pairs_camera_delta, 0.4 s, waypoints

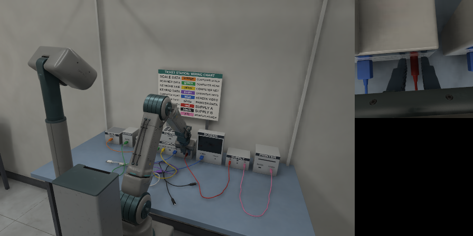R 59 218 1339, 14 66 74, 94 13 -30, 22. Base. Camera 701, 3 -94 -33

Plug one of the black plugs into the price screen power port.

position x=-7 y=-24 z=-54 rotation rx=-0.2 ry=+4.5 rz=+1.6
